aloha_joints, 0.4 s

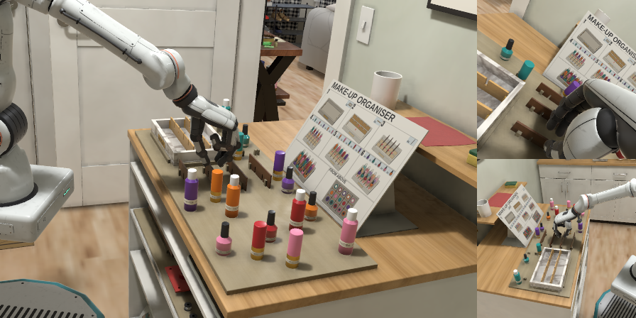R joints -3 -1 121 24 29 -53, 591 102 81, 5 2 -100, 91 40 5, 15, tips 21 48 177, 34 85 178, 9 85 178, -14 57 94, -30 55 84. Torso joints 361. Camera 702 -1221 668, -3 92 -40, 99 7 8
[-0.058, -0.025, 2.119, 0.423, 0.509, -0.919, 0.11, 0.021, 0.048, 0.177, 0.034, 0.085, 0.178, 0.009, 0.085, 0.178, -0.014, 0.057, 0.094, -0.030, 0.055, 0.084, 0.361]

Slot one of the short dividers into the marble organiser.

[-0.058, -0.016, 2.129, 0.450, 0.491, -0.938, 0.06, 0.021, 0.053, 0.177, 0.034, 0.080, 0.178, 0.009, 0.080, 0.178, -0.014, 0.057, 0.093, -0.030, 0.055, 0.084, 0.361]
